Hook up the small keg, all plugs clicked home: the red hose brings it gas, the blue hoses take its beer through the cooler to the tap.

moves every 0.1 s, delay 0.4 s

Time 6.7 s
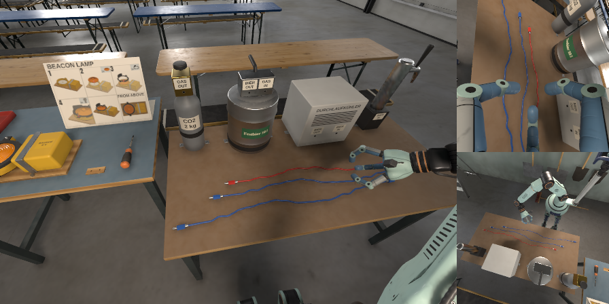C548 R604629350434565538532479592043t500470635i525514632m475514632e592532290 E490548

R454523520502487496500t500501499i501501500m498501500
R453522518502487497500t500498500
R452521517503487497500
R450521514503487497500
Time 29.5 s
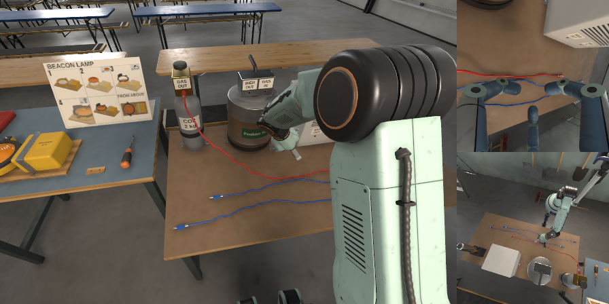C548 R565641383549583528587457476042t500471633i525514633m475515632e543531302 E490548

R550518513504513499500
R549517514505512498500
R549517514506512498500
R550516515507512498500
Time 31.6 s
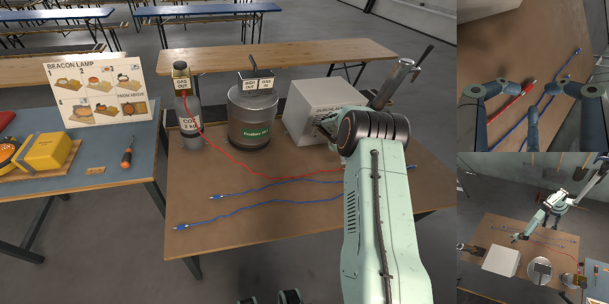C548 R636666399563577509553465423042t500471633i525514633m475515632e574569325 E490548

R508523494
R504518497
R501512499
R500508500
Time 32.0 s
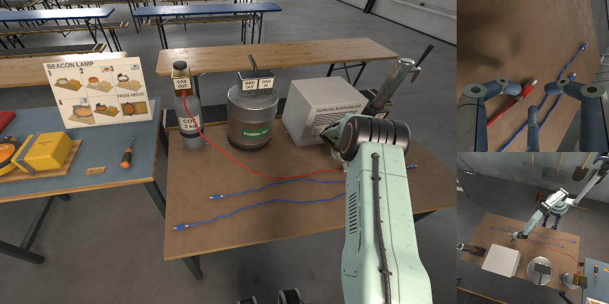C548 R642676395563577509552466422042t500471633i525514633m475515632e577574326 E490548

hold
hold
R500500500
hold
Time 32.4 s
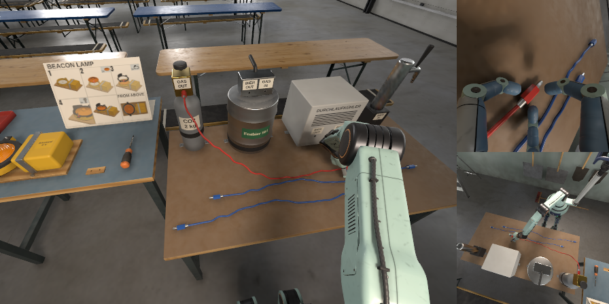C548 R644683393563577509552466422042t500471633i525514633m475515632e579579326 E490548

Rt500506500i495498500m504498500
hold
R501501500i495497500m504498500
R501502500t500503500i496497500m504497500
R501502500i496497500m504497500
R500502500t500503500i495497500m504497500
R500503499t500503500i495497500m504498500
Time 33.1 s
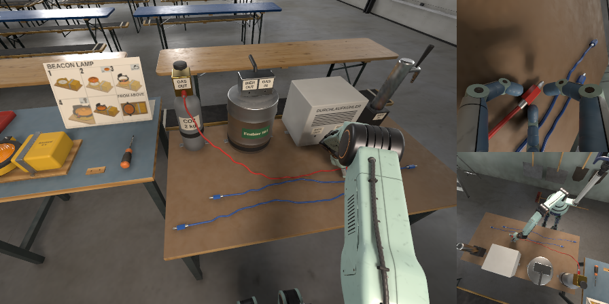C548 R644684393563577509552466422035t500476633i522513633m478513632e579580327 E490548

R500503499t500504500i495497500m504498500
R500503499t500504500i495497499m504498500
Rt500504500i499500499m500500501
Rt500501498i496497497m503498498
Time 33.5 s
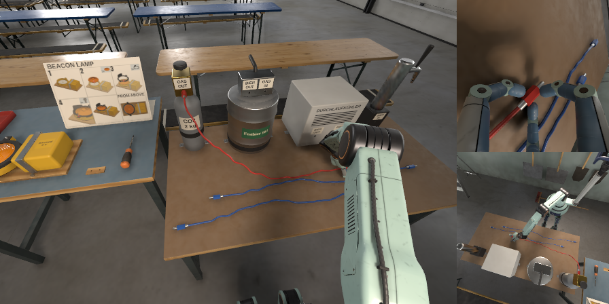C548 R644684394563577509552466422025t500479633i517510633m482510632e580580327 E490548

Rt500502497i494496496m505497496
Rm506496496
Rt500503498i494496497
R500503500t500504497m506496496
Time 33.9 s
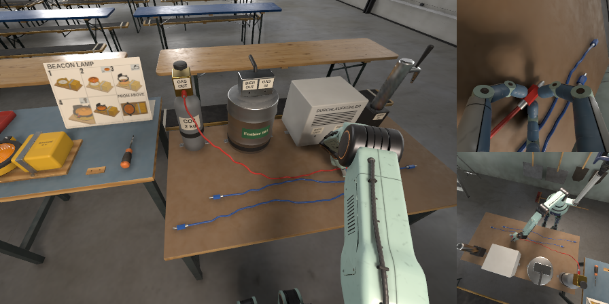C548 R644684394564577510552466422019t500482633i515509633m485509633e580580327 E490548

hold
Rt500505497i494496498m507496495
Rt500506496i493496498m508495494
hold
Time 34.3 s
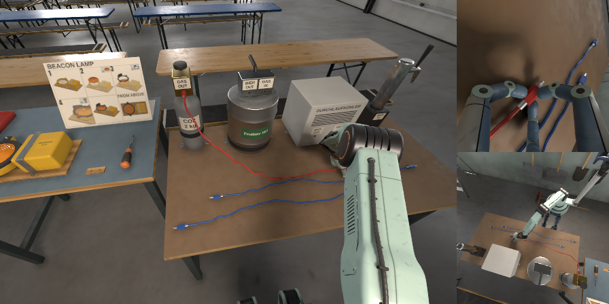C548 R644685394564577510552466422018t500482632i514508631m486509632e580580327 E490548

R500502500t500507495i492496497m509494493
hold
R500500500
R500494500
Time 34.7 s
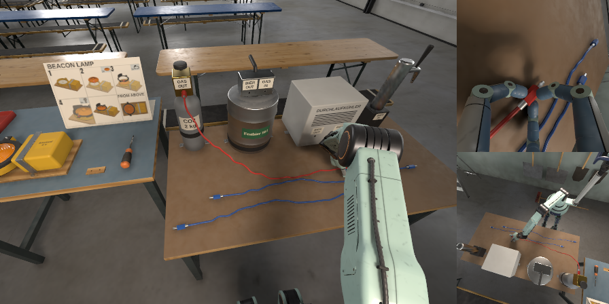C548 R644685394564577510552466422017t500482632i513507630m486509632e580580327 E490548

R500486500t500508495i495496499m509493493
R498477501499499500500t500506496i500499501m506495495
R495470502499498501500i501499502m506494495
R487470503498495503500
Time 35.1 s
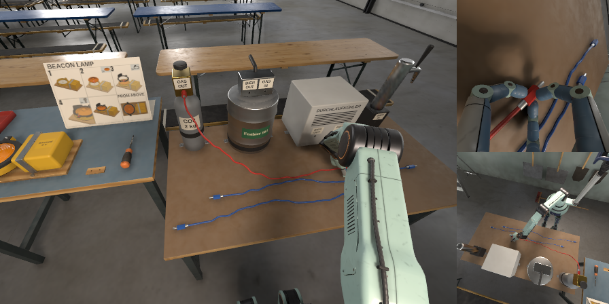C548 R644684394564577509552466422016t500482632i511507630m486509632e580580327 E490548

R479472505497492505500
R470476507496489507500i498499500m506493495
R464479508495486508500t500507495i497499499m507492494
R461481508495484508500t500508494i496498498m508492493
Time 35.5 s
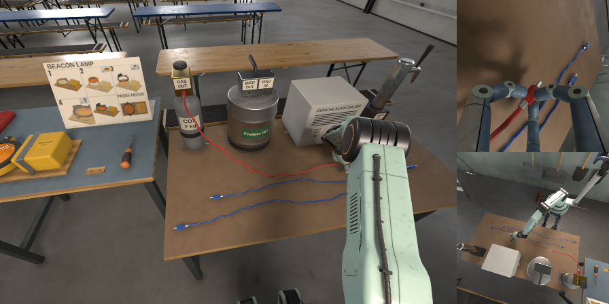C548 R643675394563577510554466423015t500482632i510506630m486509632e578573325 E490548

R459480509496483508500i496498498m509491493
R459480508497483508500
R458479508498482507500m508491493
R459478507499482506500
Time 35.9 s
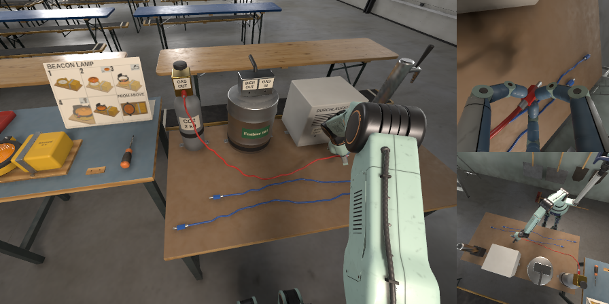C548 R631665397554583515568467435015t500482632i511506632m486508632e574561322 E490548

R459476507500481506500
R459475506501481506500
R459474505501481505500
R459474504502482504500
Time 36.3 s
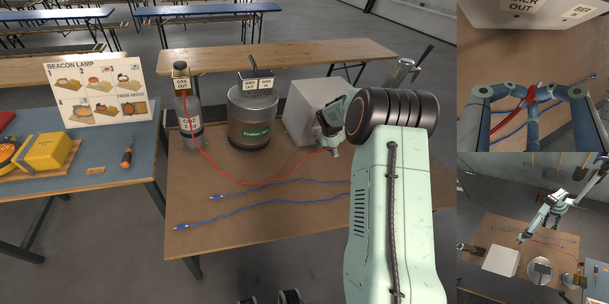C548 R612656400540588523586473456015t500482632i511506631m486508632e568551318 E490548

R460473503503482503500i498498500m509491492
R460471502504481503500
R461470500505481502500
R463470499505482501500
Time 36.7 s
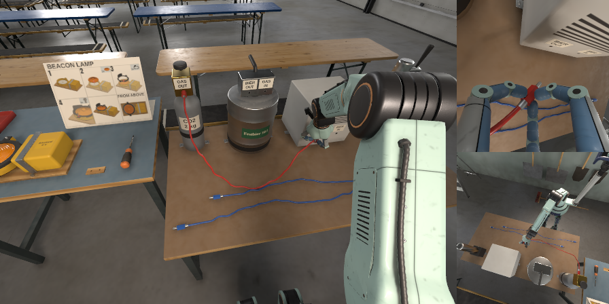C548 R594646403526590534596479482015t500481632i510506631m485508632e562541312 E490548

R463469499506482501500
R464468498507482500500
R465468496508483499500
R466467494508483498500
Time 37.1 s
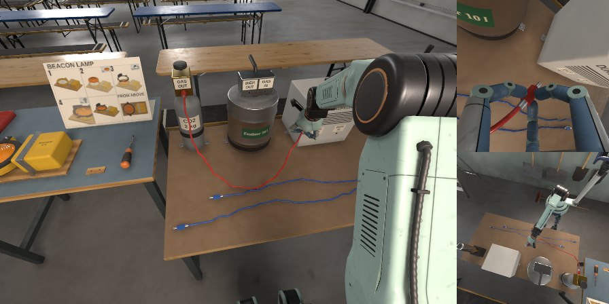C548 R577633404512589545598482508015t500481633i510505631m485508632e557532304 E490548

R468467493508484497500t500509493i499499499
R471469495509485497500
R474473499508487497500
R479481508506490497500t500508494i500500501m508492493
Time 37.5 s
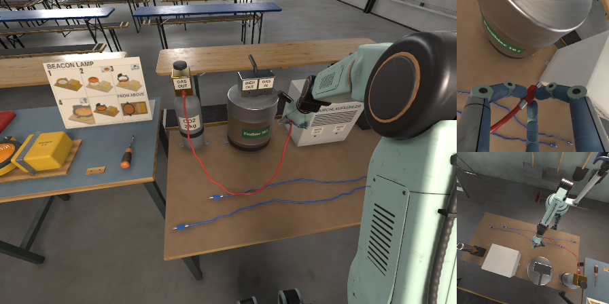C548 R562621404501584554594480529015t500481633i510505632m485508632e553524294 E490548

R484490517504493498500t500506495m506493494
R488499527502496499500
R492506533t500507495m506493495
R494508533t500508495
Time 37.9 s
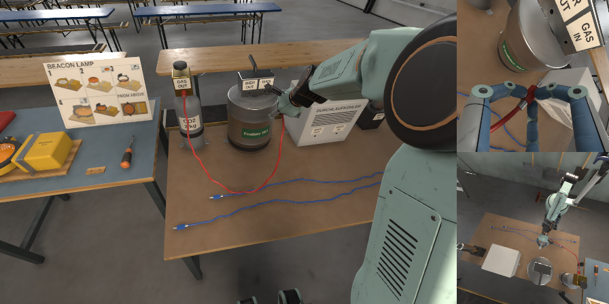C548 R549607402492576564584471545015t500482632i511506631m485508632e551518285 E490548

R495507528
R497504519501500500500t500507495
R498503512t500508495i498499499m507493494
R499501506t500507495i499499500m506494495
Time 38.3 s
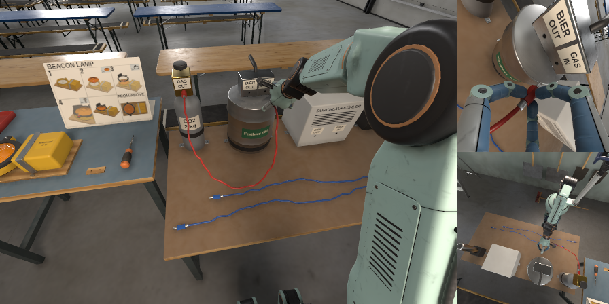C548 R542604412488573567579466551016t500481632i512506632m485507631e550522292 E490548

hold
hold
hold
hold
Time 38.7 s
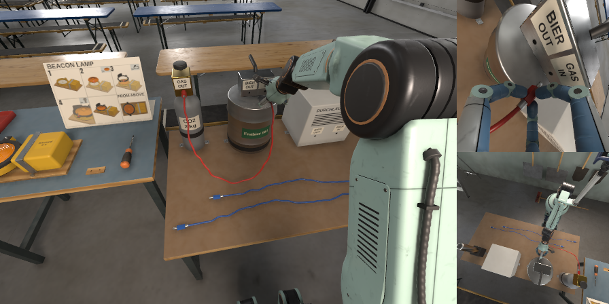C548 R541607421488573567579466551016t500481632i512506632m485507632e549528299 E490548

hold
hold
hold
hold
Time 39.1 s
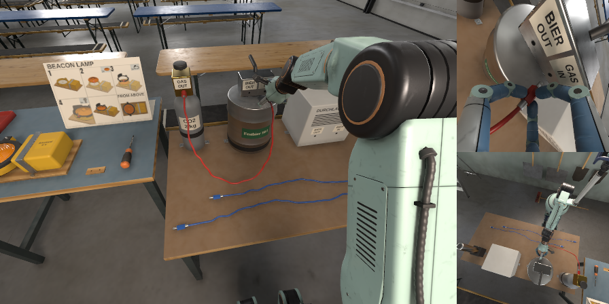C548 R541607422488573567579466551017t500481632i512506632m485508632e549528300 E490548

hold
hold
hold
hold
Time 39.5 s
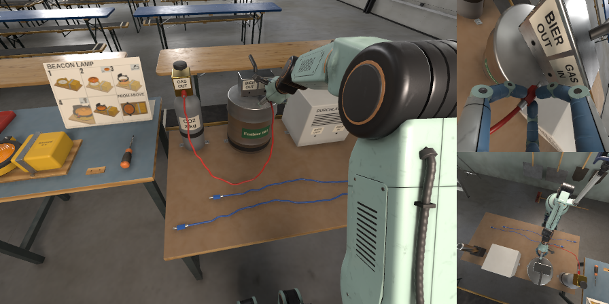C548 R541607422488573568579466551017t500481632i512506633m485508632e549528299 E490548

hold
hold
hold
hold
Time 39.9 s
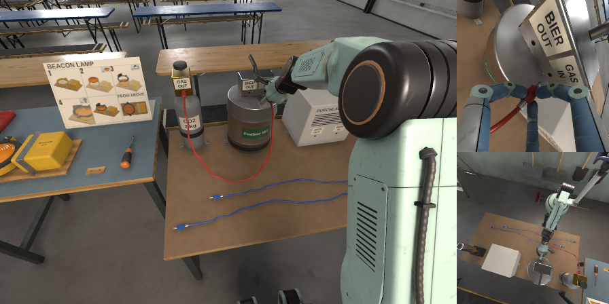C548 R541607422488573568579466551017t500481632i512506633m485508632e549528299 E490548

hold
hold
hold
hold
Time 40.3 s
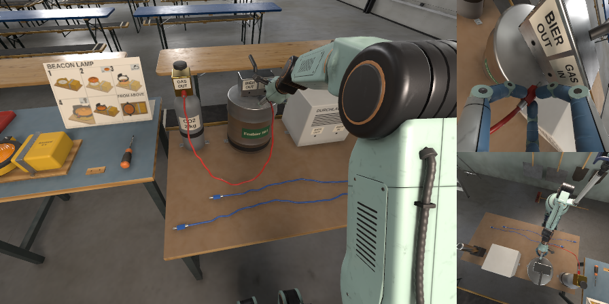C548 R541607422488573568579466551017t500481632i512506633m485508632e549528299 E490548

hold
hold
hold
hold
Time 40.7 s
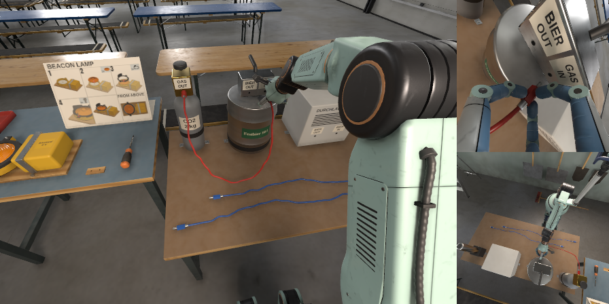C548 R541607422488573568579466551017t500481632i512506633m485508632e549528299 E490548

hold
hold
hold
hold
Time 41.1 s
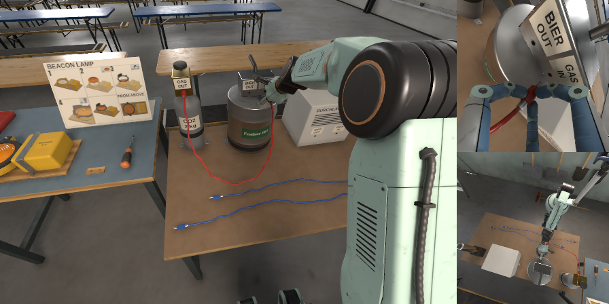C548 R541607422488573568579466551017t500481632i512506633m485508632e549528299 E490548

hold
hold
hold
R499500502501499500500
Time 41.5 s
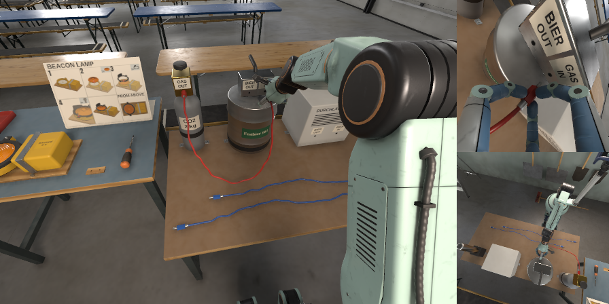C548 R541607422488573568579466551017t500481632i512506633m485508632e549528299 E490548

R499500504503498501500
R499500506505497502500i499498498
R499501507506496501500
R500501508506497501500
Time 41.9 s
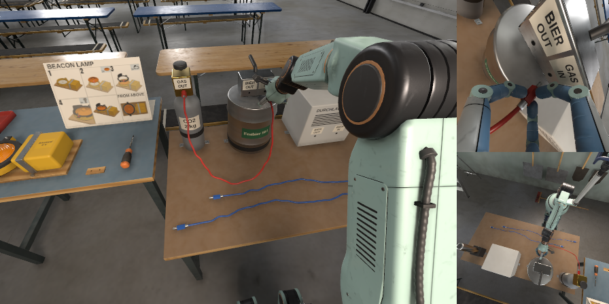C548 R541607422488573568579466551017t500481632i512506633m485508632e549528299 E490548

R501500508505498501500
R501500508503499500500
R500499508i499500500
R499499506
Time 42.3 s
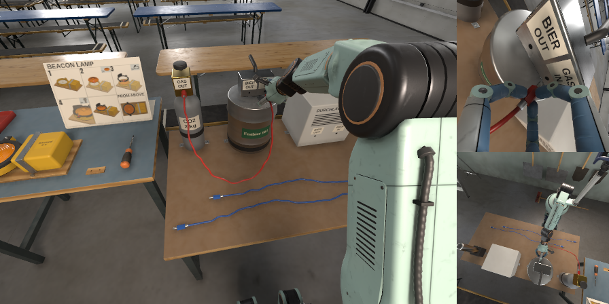C548 R540607424484568571577463552017t500481632i513506632m485508632e550529300 E490548

R499500504
R499500502
hold
hold
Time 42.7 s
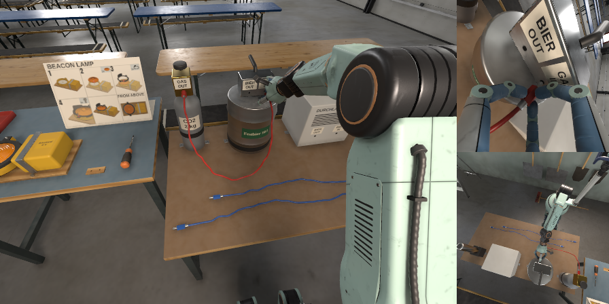C548 R540607428483564574576461551016t500481632i512505631m485508632e550531302 E490548

hold
hold
hold
R500500502
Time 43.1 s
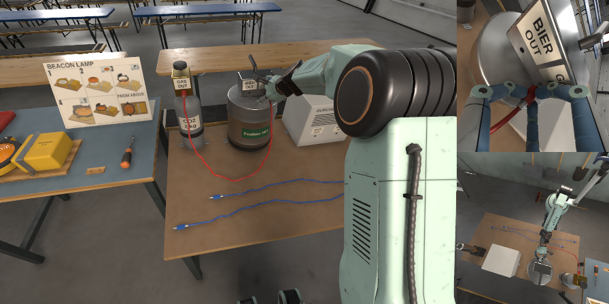C548 R540607429483565574576461551016t500482632i512506631m485508632e550532303 E490548

R500500503
R499499505
R499499506t500508495i498500500m507493494
R499499507i497499500m508492494
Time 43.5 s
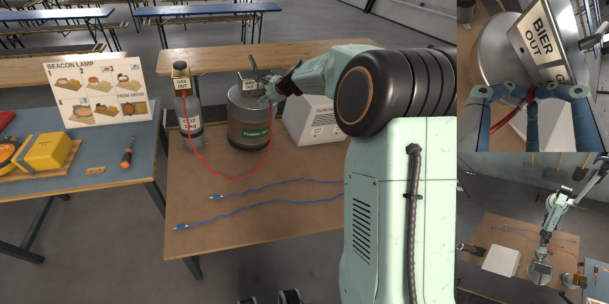C548 R540607429483564574576461551016t500482632i512506631m485508631e550532303 E490548

R499500506m510492494
Ri497498499
Ri498499500m510493493
Ri499499500
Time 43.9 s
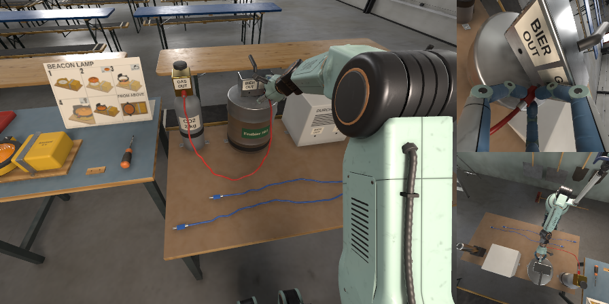C548 R539607431483565574576461552016t500482632i512506631m485507631e550533304 E490548

hold
hold
R500502501t500507495i500499500m508494494
R500502498t500502498i500499500m503498498
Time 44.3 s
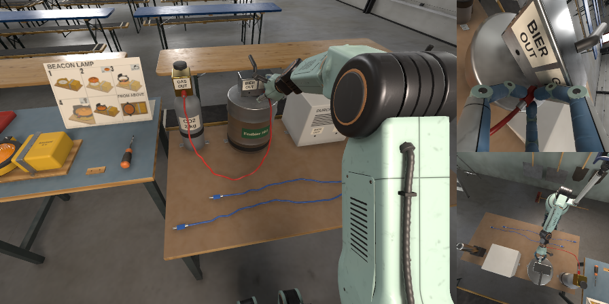C548 R539606431483564575576461551015t500481632i510505631m484506631e550533305 E490548

R500503494t500499500i501501500m499500500
R501503490t500498500i501501500m498500500
R501502488
R501502490
R501501495t500501500i504502500m501500500
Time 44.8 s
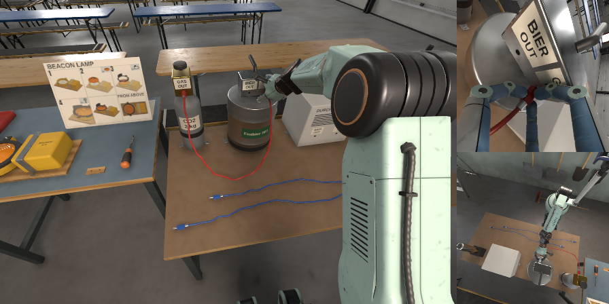C548 R539606431483564575576461551016t500481632i510505631m484507632e550533304 E490548

Ri504503500m501501500
hold
R500500500i502502501m500502501
hold
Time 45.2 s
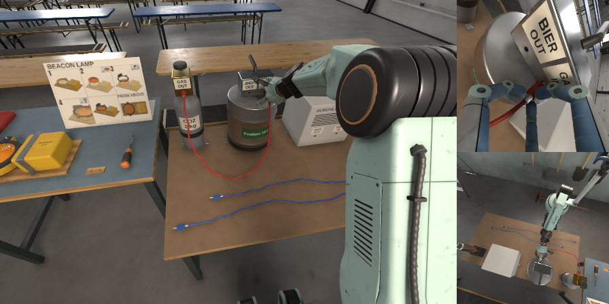C548 R540607427483564575576461551019t500479632i512506631m483507632e550530302 E490548

hold
Rt500505501i497498501m504498501
R500500501m504498500
R499500502t500505500i496498500m505498500
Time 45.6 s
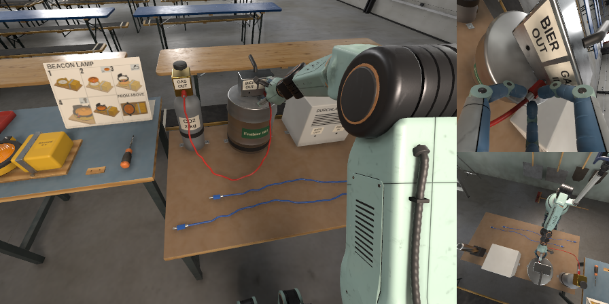C548 R540607426483564574576461551021t500480632i515509631m484508632e550530302 E490548

R499500502t500505500i495497500m505498500
R499499502t500505500i499500500m501500500
R499499504t500504497i494497496m508496494
R499499506t500502497i495497496m507496494
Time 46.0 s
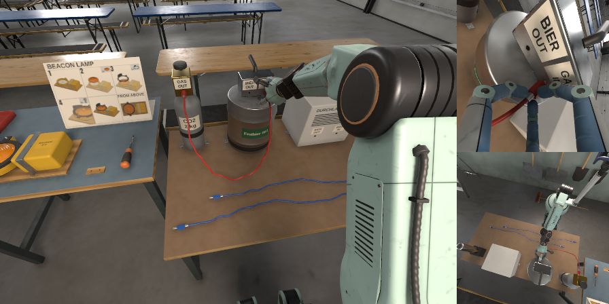C548 R540607427483564574576461551016t500484633i514508633m486508633e550530302 E490548

R499499507i497498497
R499499509i499499499m507497495
R498500510i500501500m508498496
R498501511501500500500
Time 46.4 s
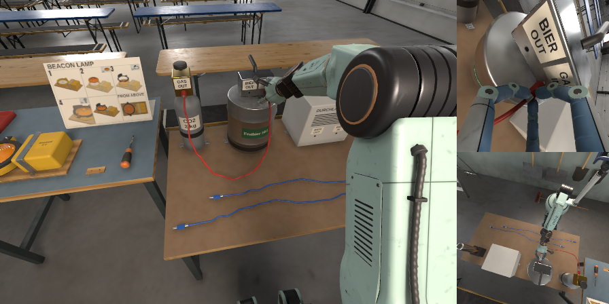C548 R540607427483565574576461552012t500487633i511507632m486508634e550531302 E490548

R498501512i499499500m507498497
hold
hold
R500502505
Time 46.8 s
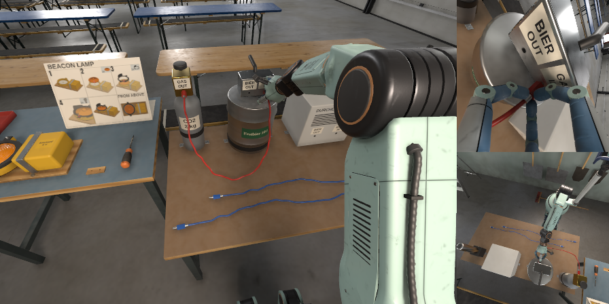C548 R539606429482565574576461552012t500485632i509505630m485506633e550532304 E490548

R501502500
R501503497
R501503496
R501502497i497499498m507496496
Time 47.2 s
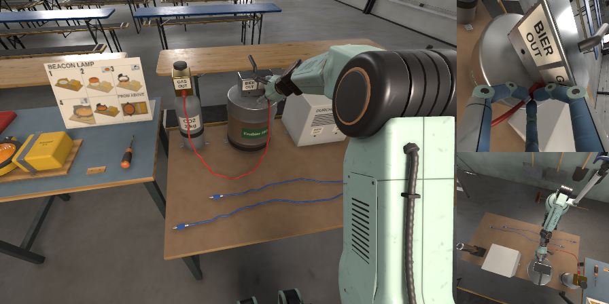C548 R539606430482565574576461552013t500484631i509505630m484507633e550532305 E490548

R500501498t500503498i496498497m506495496
Ri495498496m506495495
Rt500504497i494497496m507495495
Rt500505496
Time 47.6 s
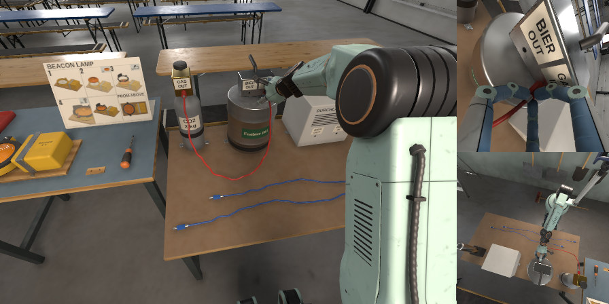C548 R540607428482564575576461551012t500486632i510505631m486508633e550531302 E490548

R499500503m508494494
R499500506t500506496i495497498m509494494
R498499510t500507495i495497498m510494493
R497499514i495498498m511494493
R497499514t500508495i495498498m514495492
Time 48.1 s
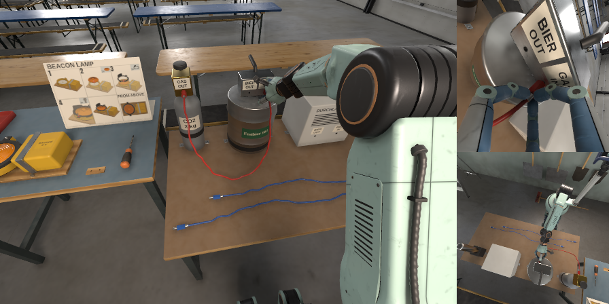C548 R540607427483564575576461551010t500486632i509505629m487507633e550531302 E490548

R497498514
R497500510t500509495i496497497m516494490
R496500509
R496501509
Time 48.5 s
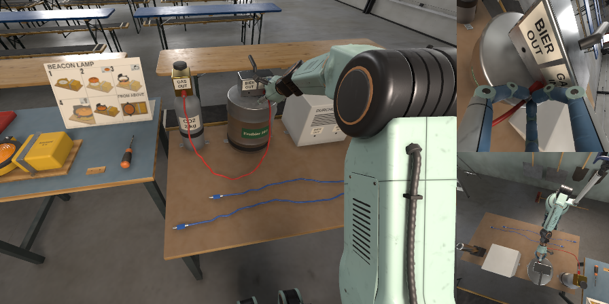C548 R539606429482565574576461552010t500485632i506503628m484506633e550532304 E490548

R496502509
R496503509
R497504510
hold
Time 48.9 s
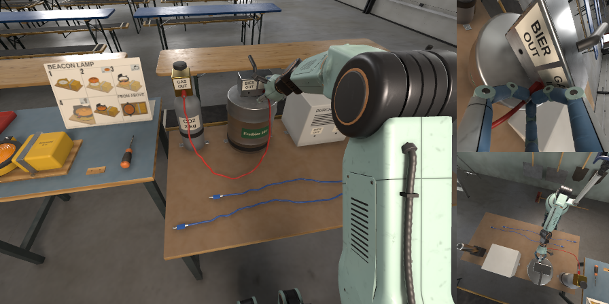C548 R539606430483565574576461552009t500486631i505504627m484506633e549533305 E490548

R498504510
R499504510
R500503510
R500502510
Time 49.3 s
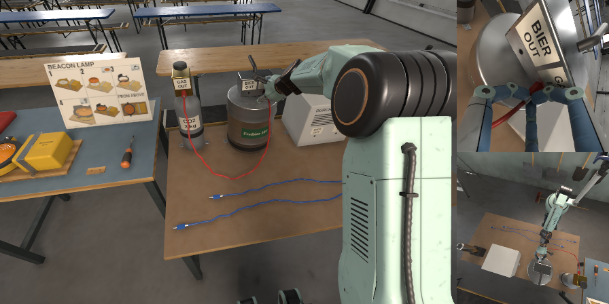C548 R539606431483565574576461552009t500486631i505504627m484506633e549533305 E490548

R500501510
hold
R499500510
R498500510
R498499509
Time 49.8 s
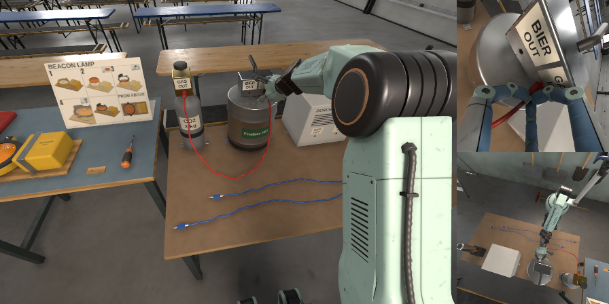C548 R539606431482565574576461552009t500485630i505504627m484506633e550533305 E490548

R498500508t500509496m517493489
R498502506
R499502502t500510495i498499499m519493488
R500503498
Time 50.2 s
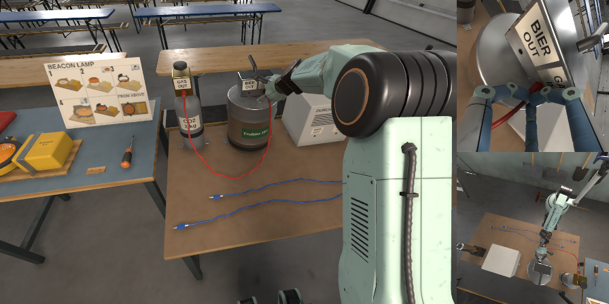C548 R539606431482565574576461552007t500486630i502501625m484506633e550533305 E490548

R501502495t500510494i497498498m519490486
R501501493
Rt500511493i495496496m517487485
Rt500513491i493495495m519488484
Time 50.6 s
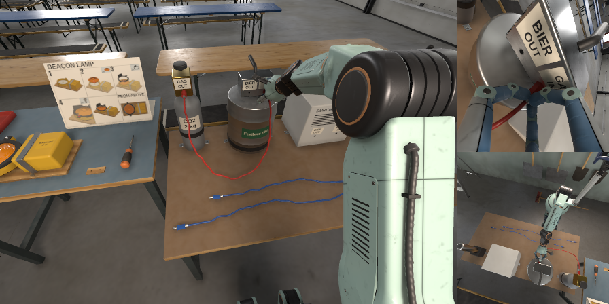C548 R539607429483564574576461552005t500487631i501501625m485508633e550532304 E490548

hold
hold
hold
Rt500513490i492495495m518487484
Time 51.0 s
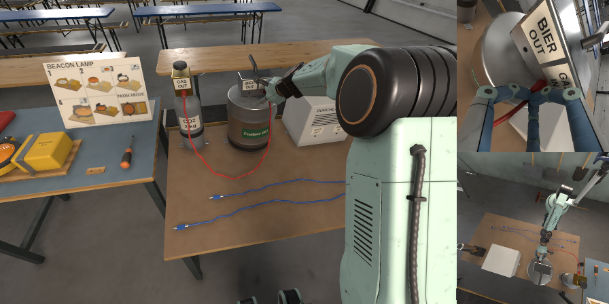C548 R540607427483564575576461551003t500488632i502502625m489508632e550531302 E490548

R500499498m518488484
R501499496t500506494i499499499m511492489
R501499494t500494498i513506504m497500496
R502498488t500484500i522512506m486505499
R503495483t500482502i522512506m484507500
R504493477i513508504
R505490472t500496501i505503501m495503501
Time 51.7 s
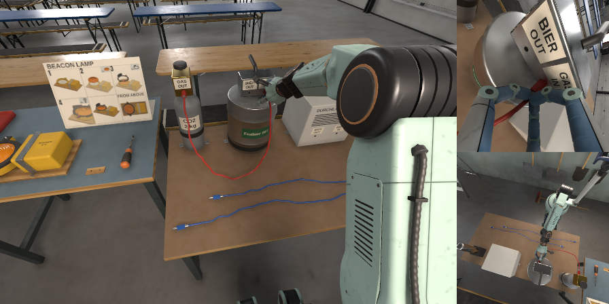C548 R540607427483564575576461551003t500488632i503503626m490509633e550530301 E490548

R507487464t500499500
R507487459
R505490466
R504494476
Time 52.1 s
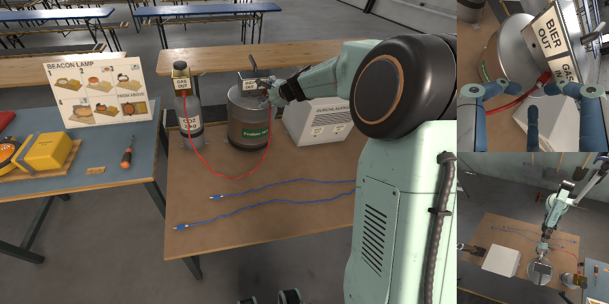C548 R541605419483564575576461551041t500471633i524514633m475514632e550526296 E490548

R503499488
hold
R500501500
hold
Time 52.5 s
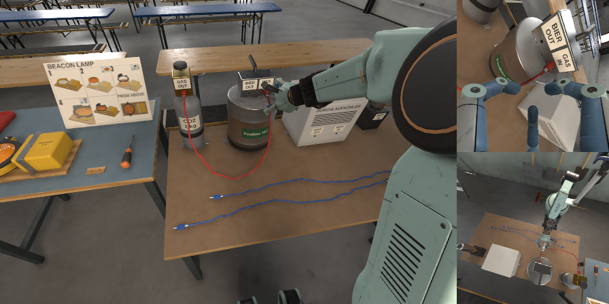C548 R544600404483564575576461551042t500470633i525514633m475515633e551517283 E490548

hold
R498503499499498499500
R496506498499496498500
R492511497498493497500
